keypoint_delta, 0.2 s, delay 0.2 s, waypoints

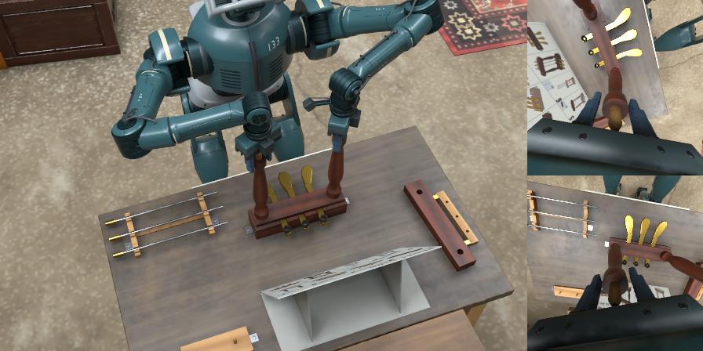R -43 1430 1058, 0 100 0, 76 0 65, 48. L 166 1430 1128, 0 100 0, 29 0 96, 48. Base. Camera 1750, -2 82 58, 100 2 0

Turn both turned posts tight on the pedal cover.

R499500500550500516452499484 L501500500467501460531501540 B500501500
